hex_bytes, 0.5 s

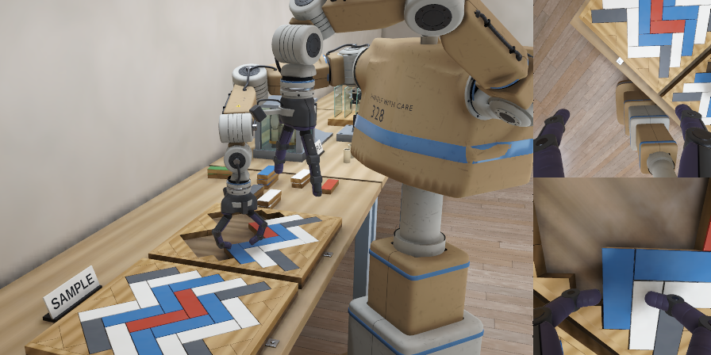R -72 595 1332, 0 100 0, 91 0 40, 48, tips 0 -31 130, 0 33 131. L 52 308 997, 0 100 0, -42 0 91, 126, tips 0 75 146, 0 -74 147. Base. Camera 638, 0 30 96, 100 1 0

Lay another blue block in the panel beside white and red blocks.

CA2A9D77B7FE7F298AA458008008008008008007FB8117FC800800800000800800800800800800800800800
